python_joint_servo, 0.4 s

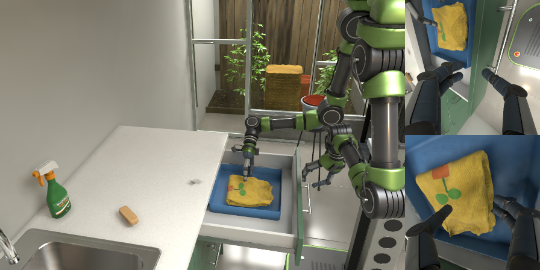R joints -2 0 82 61 -81 85, 459 -66 61, 2 35 -94, -6 -93 -35, 75, tips 0 -46 145, 12 45 146, -12 45 147. L joints -76 -35 132 4 -99 77, 193 64 166, 58 0 -81, -81 0 -58, 34, tips 0 26 146, 12 -25 147, -12 -25 147. Torso joints 735. Base. Camera 331 1169 994, 22 -84 -50, -97 -23 -5
right.servo_j([-0.027, -0.005, 1.426, 1.071, -1.418, 1.486])
right.gripper.move(0.075)
right.move_thumb(0.000, -0.046, 0.145)
right.move_index(0.012, 0.045, 0.146)
right.move_middle(-0.012, 0.045, 0.147)
left.servo_j([-1.327, -0.604, 2.312, 0.073, -1.727, 1.338])
left.gripper.move(0.034)
left.move_thumb(0.000, 0.026, 0.146)
left.move_index(0.012, -0.025, 0.147)
left.move_middle(-0.012, -0.025, 0.147)
torso.move(0.735)
base.move(0.000, 0.000, 0.000)

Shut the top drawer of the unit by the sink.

right.servo_j([0.009, -0.032, 1.574, 1.058, -1.510, 1.576])
right.move_thumb(0.000, -0.047, 0.145)
left.move_index(0.012, -0.024, 0.147)
